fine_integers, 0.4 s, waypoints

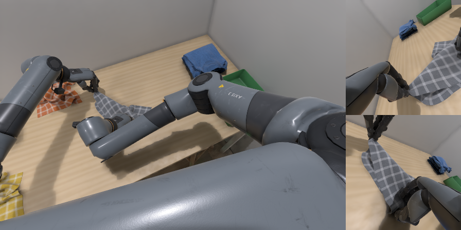R 420 126 20, -8 7 -99, 77 -63 -10, 34, tips 17 21 124, 26 72 124, 6 72 124, -15 72 121. L 628 216 71, 0 0 -100, -48 88 0, 0, tips 14 -38 124, 24 -50 125, 6 -51 125, -13 -48 121. Base. Camera 111 -17 662, 44 -12 -89, -26 -96 0
41962,12598,1958,-27568,-12991,596,3435,1665,2102,12398,2579,7171,12421,560,7202,12438,-1481,7197,12135,62849,21629,7121,7773,-30412,-26,0,1353,-3843,12419,2370,-4972,12465,560,-5142,12512,-1263,-4782,12123,0,0,0

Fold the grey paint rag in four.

41977,12613,1792,-27566,-12992,598,3532,1579,2086,12320,2578,7255,12532,560,7212,12468,-1476,7133,12126,62838,21648,7120,7771,-30411,-24,0,2086,-7003,11053,2191,-3316,11744,560,-4155,11986,-1217,-4781,12123,0,0,-7
